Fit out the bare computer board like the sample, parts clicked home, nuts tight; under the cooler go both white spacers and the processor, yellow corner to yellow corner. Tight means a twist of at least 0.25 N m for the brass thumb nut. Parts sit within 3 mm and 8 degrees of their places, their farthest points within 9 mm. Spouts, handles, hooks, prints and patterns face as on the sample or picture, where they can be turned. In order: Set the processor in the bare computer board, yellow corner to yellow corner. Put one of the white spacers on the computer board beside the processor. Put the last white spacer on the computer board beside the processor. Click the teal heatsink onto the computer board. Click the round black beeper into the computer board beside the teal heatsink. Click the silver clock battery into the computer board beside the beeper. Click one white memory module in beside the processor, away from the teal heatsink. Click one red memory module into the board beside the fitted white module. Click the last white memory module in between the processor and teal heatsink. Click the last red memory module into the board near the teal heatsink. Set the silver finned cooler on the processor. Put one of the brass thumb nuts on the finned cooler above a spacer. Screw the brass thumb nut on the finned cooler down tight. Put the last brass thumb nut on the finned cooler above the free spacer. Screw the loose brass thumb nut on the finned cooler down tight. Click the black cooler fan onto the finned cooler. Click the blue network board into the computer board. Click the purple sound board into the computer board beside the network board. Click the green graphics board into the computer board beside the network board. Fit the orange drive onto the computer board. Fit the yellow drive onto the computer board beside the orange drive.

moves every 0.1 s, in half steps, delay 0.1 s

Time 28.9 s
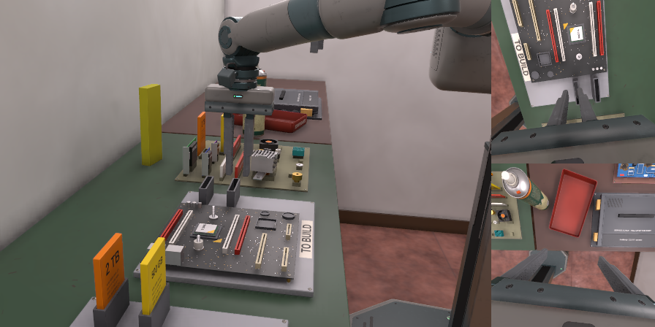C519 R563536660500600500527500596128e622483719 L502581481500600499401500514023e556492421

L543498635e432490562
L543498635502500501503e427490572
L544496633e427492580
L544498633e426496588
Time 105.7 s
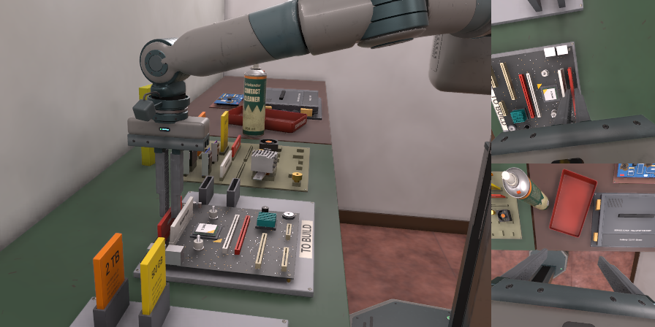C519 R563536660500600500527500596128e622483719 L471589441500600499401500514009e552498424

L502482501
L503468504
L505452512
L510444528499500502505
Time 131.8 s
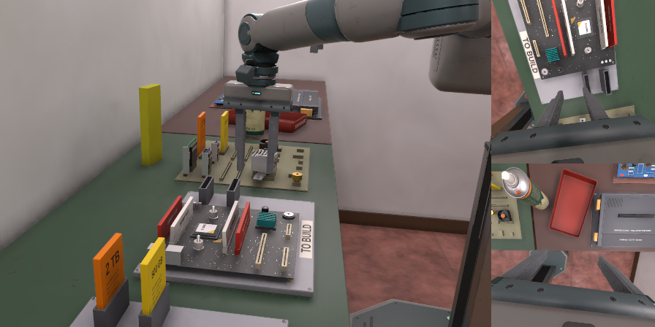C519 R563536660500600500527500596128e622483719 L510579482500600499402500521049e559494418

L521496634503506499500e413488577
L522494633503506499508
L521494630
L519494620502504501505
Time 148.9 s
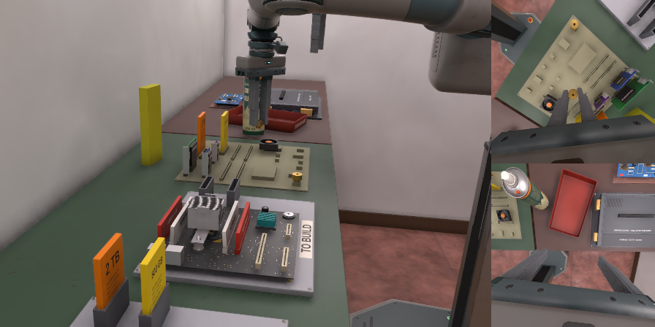C519 R563536660500600500527500596128e622482719 L512573547500600500427500431023e524489464

L479492388500454500500e542496409
L477496383500454500500e548498408
L477498383500452500500e551502409
L477498383500452500500e554506413
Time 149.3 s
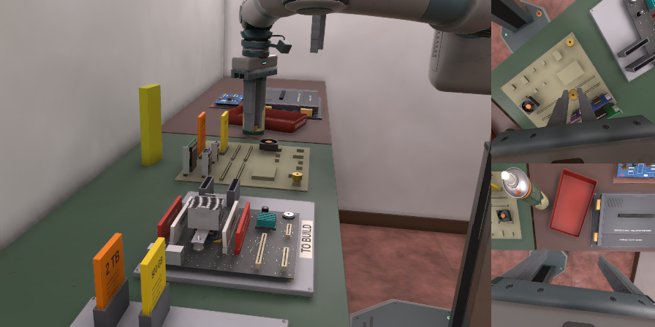C519 R563536660500600500527500596128e622482719 L507572528500600501449501414023e533488448

L477500383497454501500e555504420
L477500383497454501500
L477498383498454499500
L477496383500454500500
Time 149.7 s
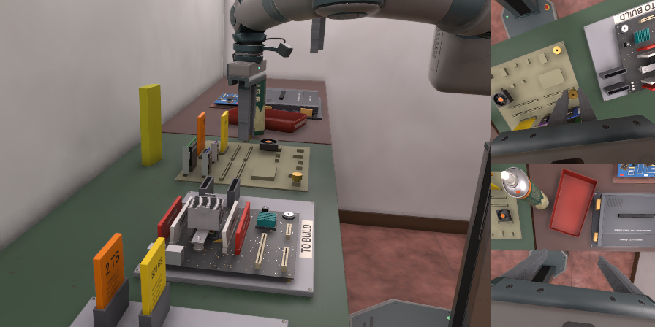C519 R563536660500600500527500596128e622483719 L504573510500600500472500404023e540489437

L477498383500454500500
L477498383499454502500
L477498383497452501500e552506451
L477498383497452501500e549500458
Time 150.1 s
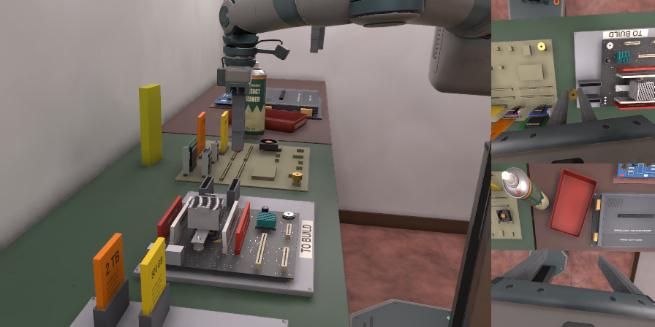C519 R563536660500600500527500596128e622482719 L499572487500600500503500400023e553492423

L477498383498452499500
L477498383500454500500
L477498383499454502500
L477498383499454502500
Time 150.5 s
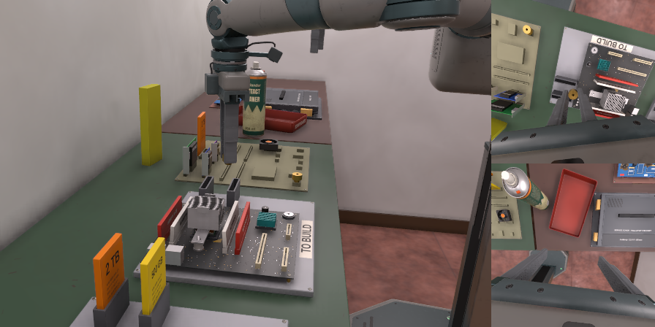C519 R563536660500600500527500596128e622482719 L494573467501600501531500405023e562493416

L476498384497454501500
L476496384497454501500
L476496384497454501500
L479498383499454502500
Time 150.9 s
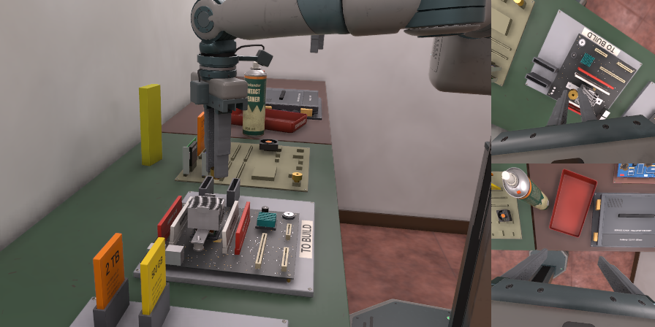C519 R563536660500600500527500596128e622482719 L490573447500600500556500417023e567494412

L480498386499454502500
L481506398499456502500e504498500
L483518415498462499500
L489542443498476499500
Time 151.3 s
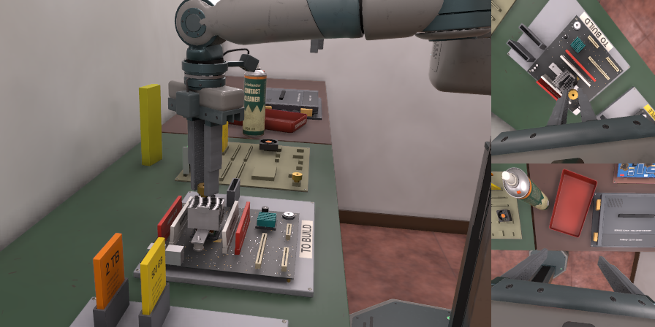C519 R563536660500600500527500596128e622482719 L486574428500600501576500434023e569494411

L494560468
L500560487
L502548496
L502526501
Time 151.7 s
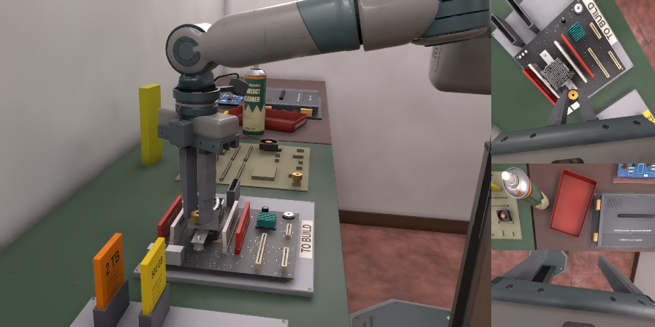C519 R563536660500600500527500596128e622482719 L485584424501600500579499438023e567496412

hold
L504500502
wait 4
L504496505
hold
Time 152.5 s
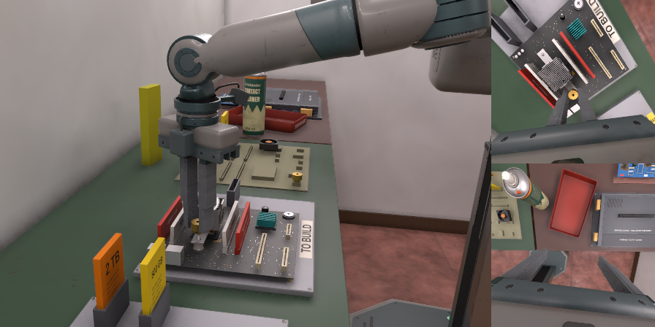C519 R563536660500600500527500596128e622482719 L485586424501600500579500438023e567497412

hold
hold
hold
L501498503499500502500
L501500503498500504500
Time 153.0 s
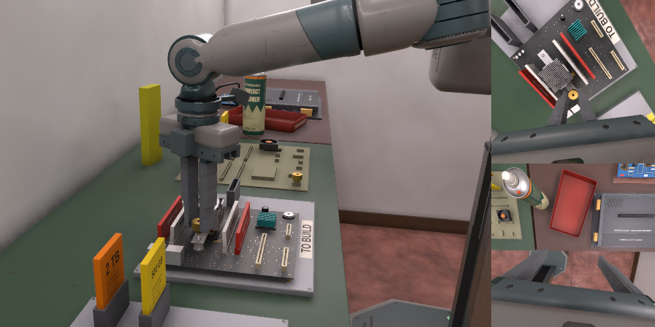C519 R563536660500600500527500596128e622482719 L485586424500600500579500438023e567497412

L502504501
L504506502
L504508502
L504508502
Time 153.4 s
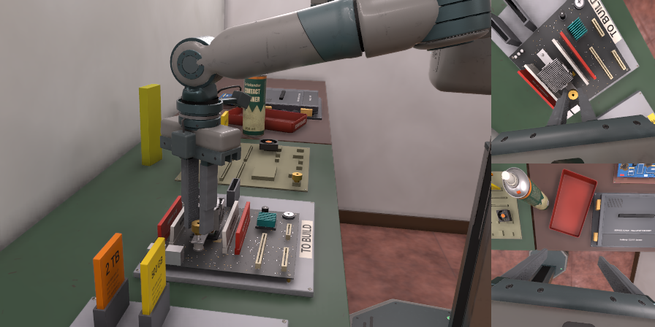C519 R563536660500600500527500596128e622482719 L485587424499600499579500438023e568497412

L502508501
hold
hold
hold
hold
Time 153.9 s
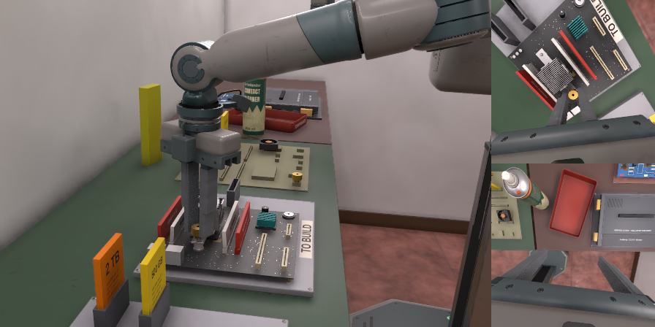C519 R563536660500600500527500596128e622482719 L485588424499600499579500438023e567498412

L504502502500530500500
L504502502500562500500
L504502502500596500500
L504502502500616500500
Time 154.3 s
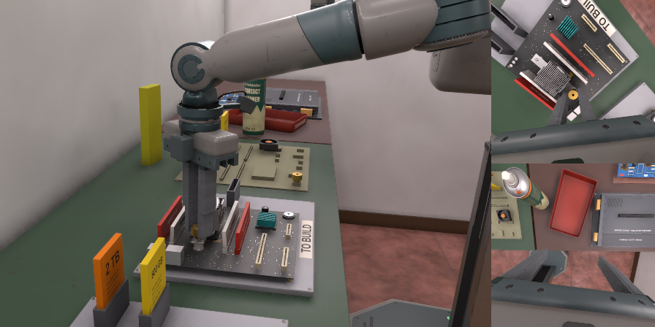C519 R563536660500600500527500596128e622482719 L485588424499600499558500418023e567498412

L504502502500628500500e495498502
L504502502500632500500
L503502504501632498500
L503502504501632498500
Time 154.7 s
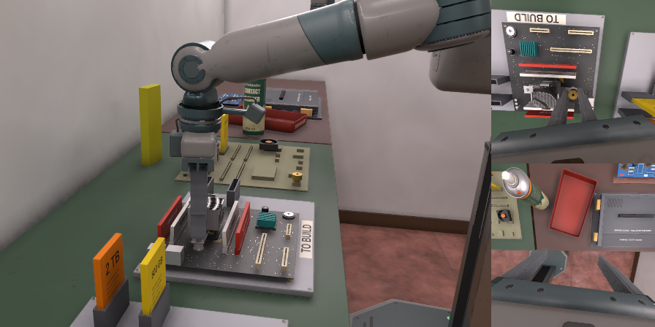C519 R563536660500600500527500596128e622482719 L485588424499600500486500401023e567498412

L503502504501632498500
L503502504501634498500
L504502502501634498500e491498504
L504502502501634498500
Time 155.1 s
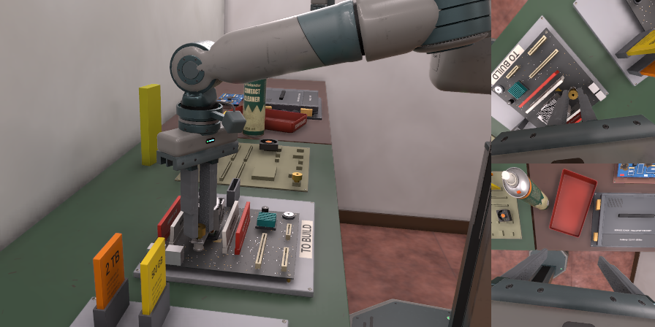C519 R563536660500600500527500596128e622482719 L485588424499600501426500432023e567498412

L504502502500632500500
L505502503500632500500
L505502503500632500500
L505502503501632498500
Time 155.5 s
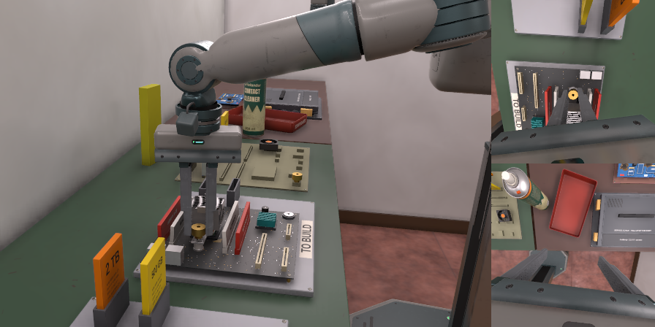C519 R563536660500600500527500596128e622482719 L485588424500600501400500504023e567498412

L505502503498632499500e488500505
L505502503498634499500
L504502502498634499500
L504502502500632500500
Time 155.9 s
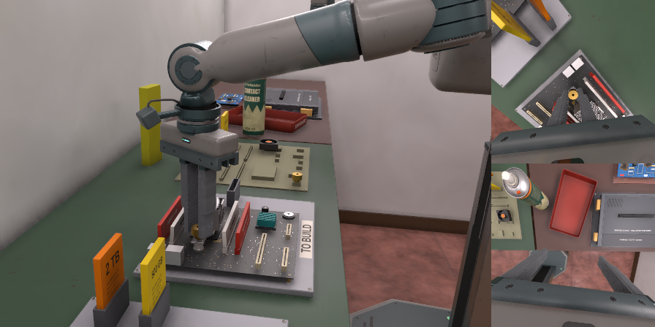C519 R563536660500600500527500596128e622482719 L485588424501600500439500579023e567498413

L504502502498620499500
L504502502498602499500
L504502502498568499500
hold
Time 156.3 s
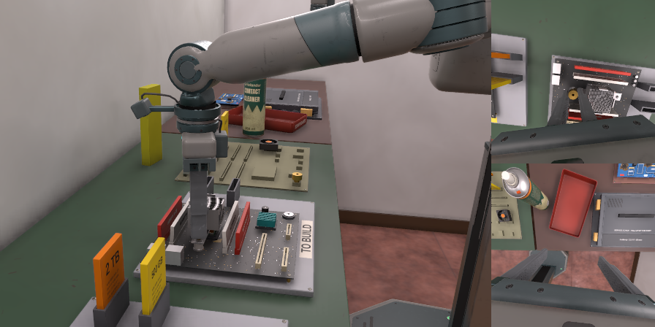C519 R563536660500600500527500596128e622482719 L485588424501600500496500600023e567499413

hold
hold
hold
L502498501500500500500
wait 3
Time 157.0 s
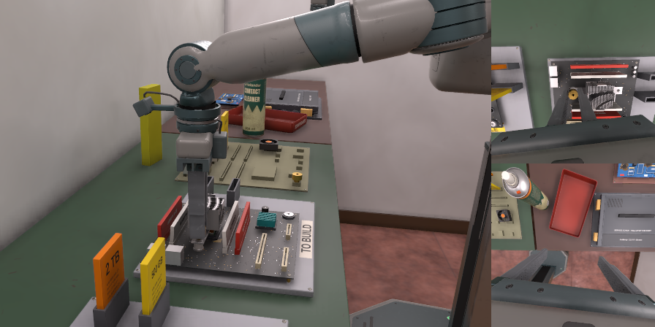C519 R563536660500600500527500596128e622482719 L485588424501600500501500600023e567499413

L502498501500500500510
L504498502500500500504
L504500502
L505500503
L504500502498498499500
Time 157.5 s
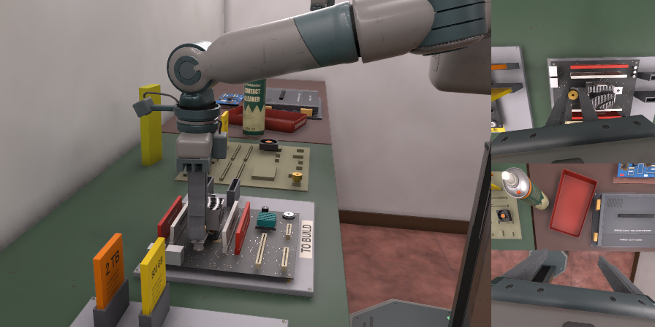C519 R563536660500600500527500596128e622482719 L485589424501600500501500600027e567499413

L504498502498476499500
L502498501500444500500
L502498501500410500500
L504498502500384500500
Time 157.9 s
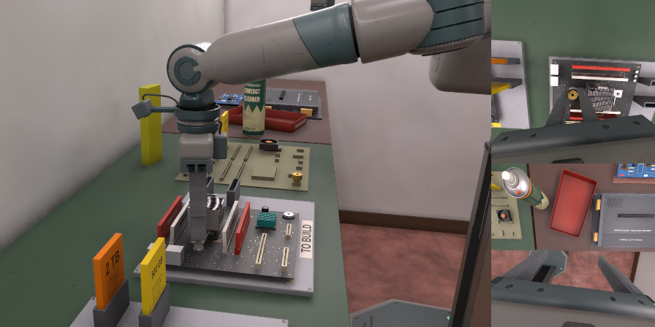C519 R563536660500600500527500596128e622482719 L486589425501600500489500599027e566499413

L504496502500372500500
L504496502499366502500
L502496501500364500500e495494502
L502498501500364500500
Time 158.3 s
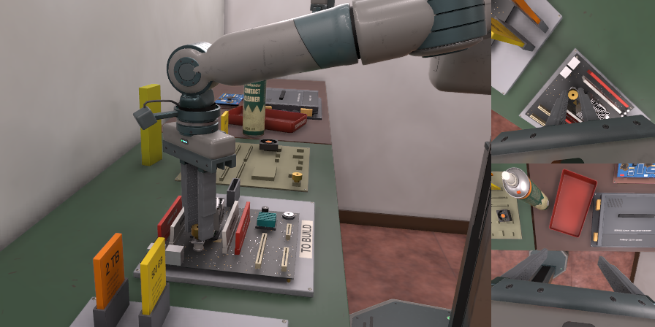C519 R563536660500600500527500596128e622482719 L486589425501600501420500560027e567499412

L501496503500364500500
L502498501500364500500
L502496501499364502500
L502496501499364502500
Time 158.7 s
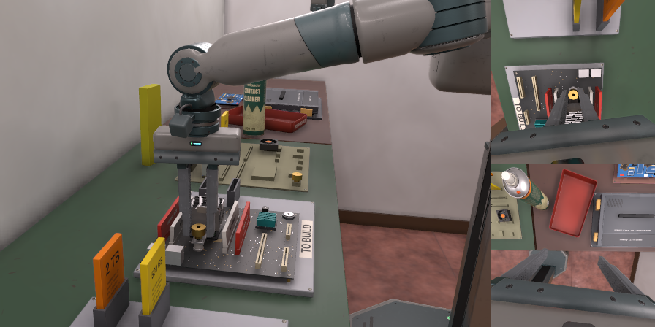C519 R563536660500600500527500596128e622482719 L485589425501600501402501483027e567499412

L504498502500366500500
L504498502500364500500
L502496501500364500500e495494502
L502496501500364500500
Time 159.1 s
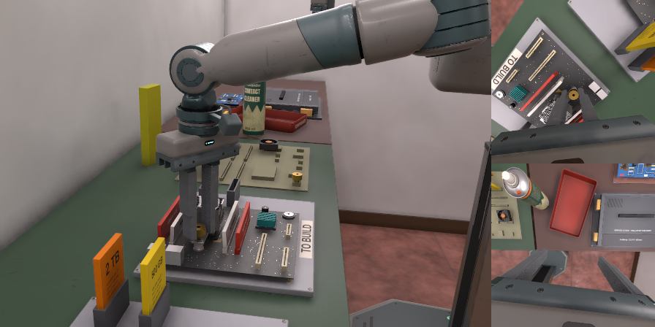C519 R563536660500600500527500596128e622482719 L486589425500600501444501417027e568499412

L502496501500364500500
L502498501500364500500
L502498501500364500500
L503496499499364502500
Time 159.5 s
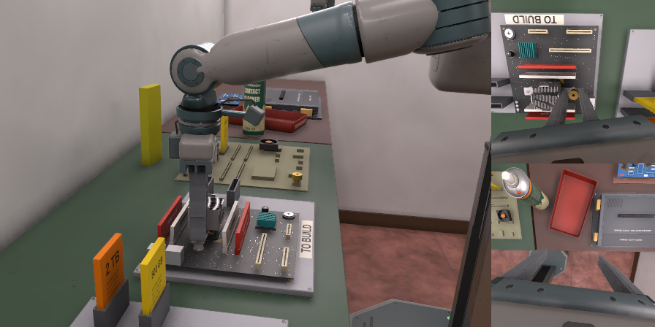C519 R563536660500600500527500596128e622482719 L485589425499600501522501402027e567499412

L504498500498366499500
L504496500498366499500e491498504
L502496501500364500500
L502496501499364502500
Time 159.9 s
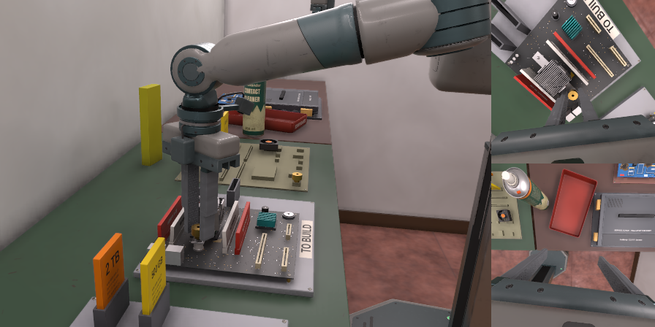C519 R563536660500600500527500596128e622482719 L486589424500600500585500448027e567499412

L504498502500364500500
L504498502500364500500e491498504
L504498502500364500500
L502496501500366500500
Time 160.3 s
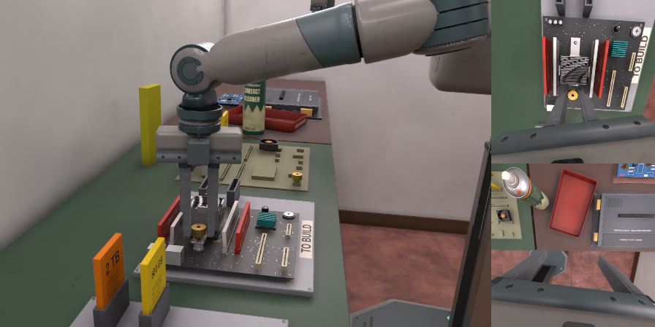C519 R563536660500600500527500596128e622482719 L486589424500600499597500526027e567499412

L502496501500376500500
L502496501500390500500
L502498501500424500500
L504498502500460500500
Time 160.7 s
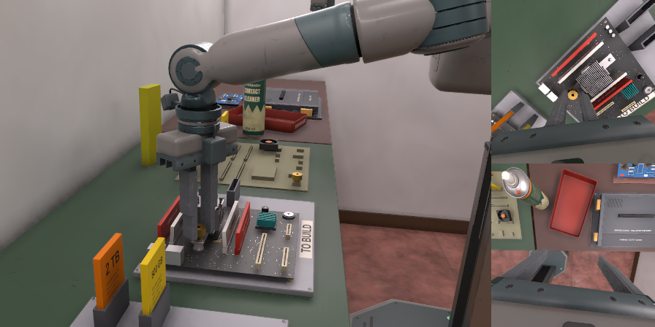C519 R563536660500600500527500596128e622482719 L485589424500600499556500583027e567499413

L504498502
hold
hold
L502496501500500500473
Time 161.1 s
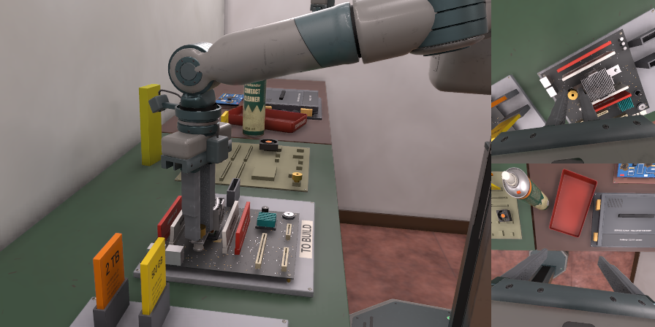C519 R563536660500600500527500596128e622482719 L486589424501600500546500589027e567499413

hold
hold
hold
L504498502500512500500
L504498502500540500500e492492503
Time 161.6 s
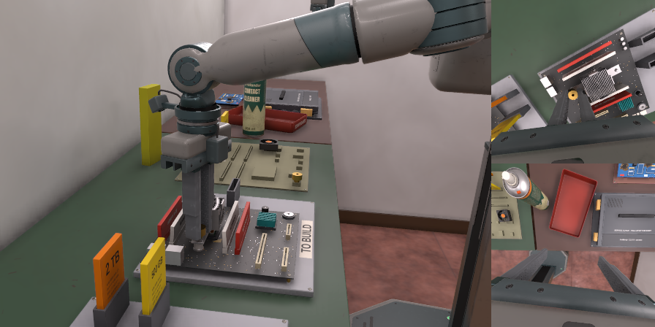C519 R563536660500600500527500596128e622482719 L485589424501600499546500589022e567499413

L504498502500574500500
L504496502500604500500
L504496502500624500500
L504498502500632500500
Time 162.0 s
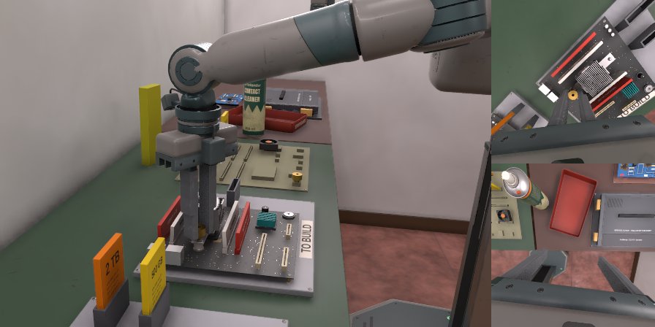C519 R563536660500600500527500596128e622482719 L485589424500600499574500567022e567498413

L503498504500634500500
L503498504500634500500
L503498504500636500500
L503498504500636500500
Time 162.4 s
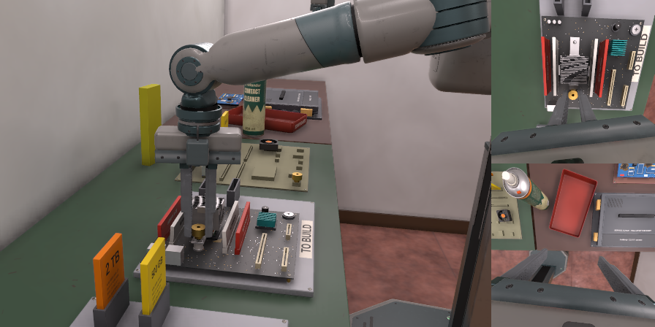C519 R563536660500600500527500596128e622482719 L485589424500600499599500484022e567499412

L503498504500636500500e495496502
L503498504500636500500
L503498504500636500500
L504498502500636500500
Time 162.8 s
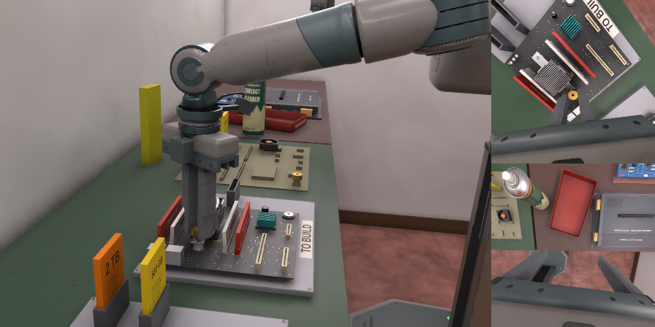C519 R563536660500600500527500596128e622482719 L485589424499600500557500418022e567499412

L504498502500636500500
L505498503500636500500
L505498503500636500500
L505498503500636500500e492496503
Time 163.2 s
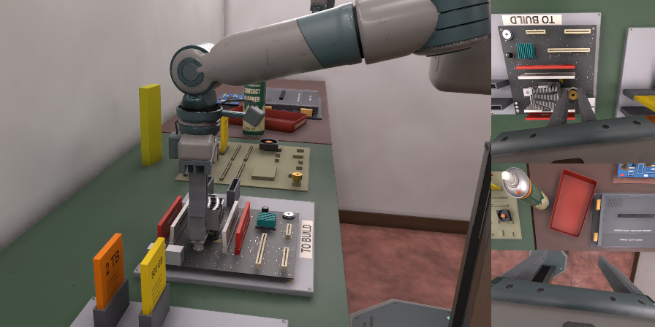C519 R563536660500600500527500596128e622482719 L485589424499600500479500402022e568499412

L505496503500636500500
L505498503500634500500
L504498502500634500500
L504498502501636498500
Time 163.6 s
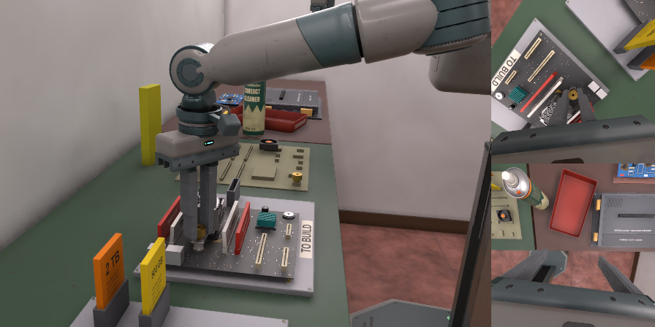C519 R563536660500600500527500596128e622482719 L485589424499600501421500439022e567499412

L504498502501636498500
L504498502500636500500
L504498502500636500500
L504498502500636500500e491496504
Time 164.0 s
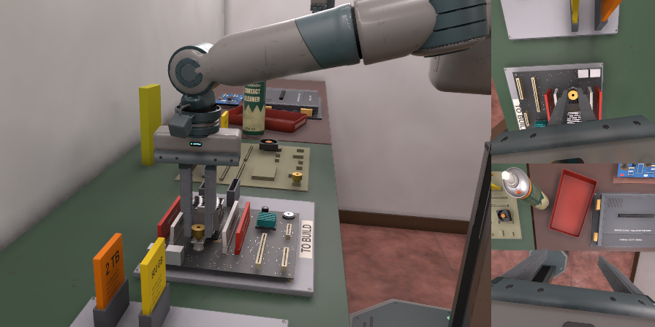C519 R563536660500600500527500596128e622482719 L485589424500600501403500525022e567500412

L504498502500636500500
L504498502500636500500
L504498502498630499500
L504498502500618500500
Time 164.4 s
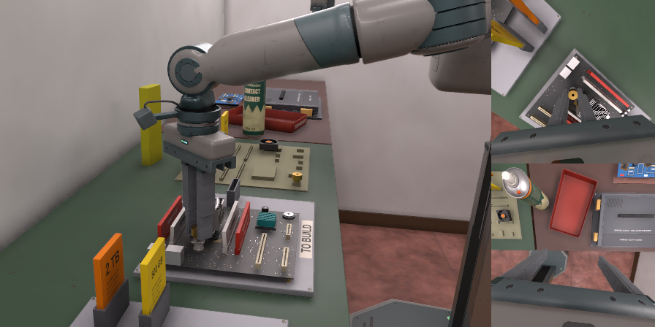C519 R563536660500600500527500596128e622482719 L485589424501600500451500587022e567499413

L504498502500594500500
L504498502500558500500
hold
hold
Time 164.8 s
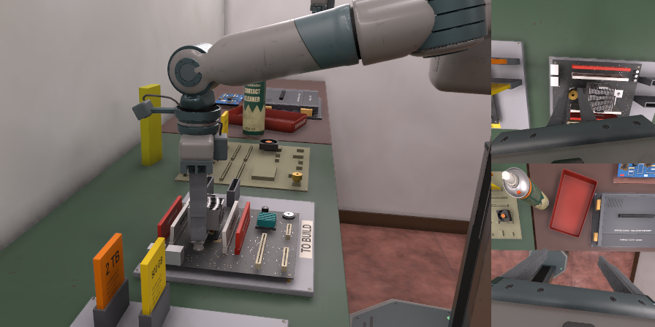C519 R563536660500600500527500596128e622482719 L485589424501600500499500600022e567500413

hold
hold
L504496502500500500510
L504496502500500500506
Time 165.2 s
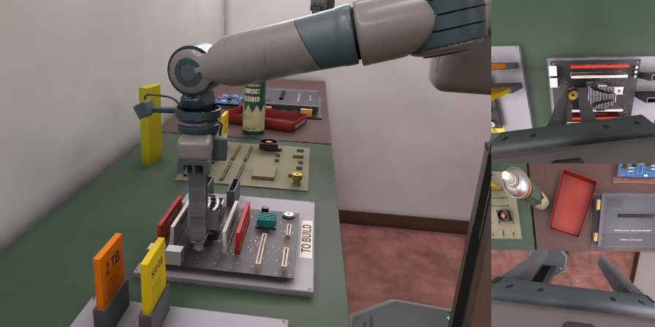C519 R563536660500600500527500596128e622482719 L485589424501600500501500600022e567500413

hold
hold
L502498501500486500500
L502498501500458500500
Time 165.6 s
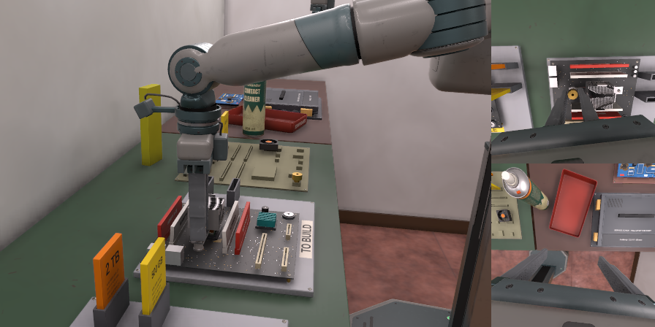C519 R563536660500600500527500596128e622482719 L486589425501600500501500600028e567500413

L502498501500424500500
L502496501500396500500e494498504
L504496502500378500500
L503496504500368500500
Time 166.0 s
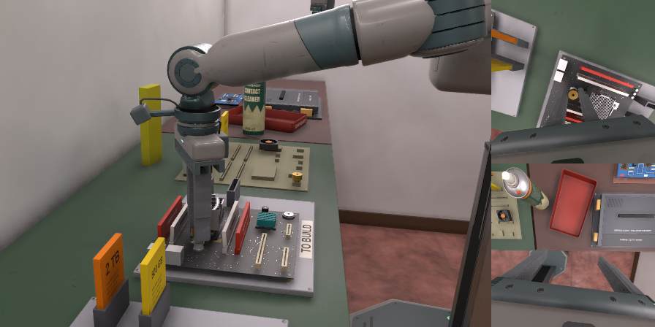C519 R563536660500600500527500596128e622482719 L486589424501600500457500590028e567500413

L504498502500366500500
L502498501500364500500e495496502
L502496501500364500500
L501496503500364500500
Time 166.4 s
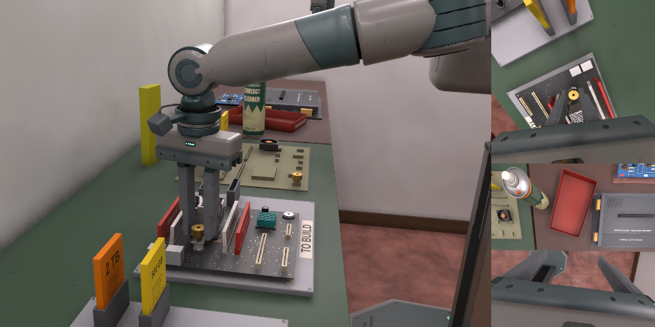C519 R563536660500600500527500596128e622482719 L486589424501600501402500522028e567499412

L501496503500364500500
L502498501500364500500
L502498501500364500500
L502496501500366500500
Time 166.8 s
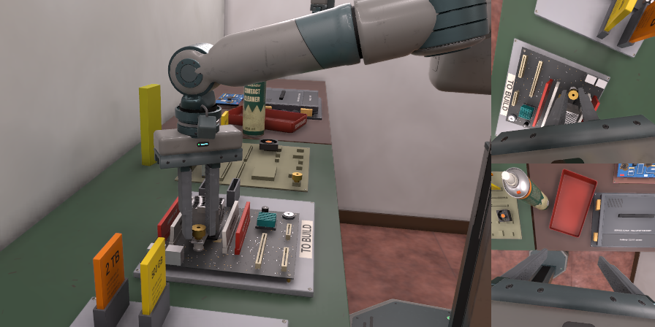C519 R563536660500600500527500596128e622482719 L485589425500600501417501445028e567499412

L504496502500366500500e496494500
L504498502498364499500
L502496501498364499500
L502496501499364502500
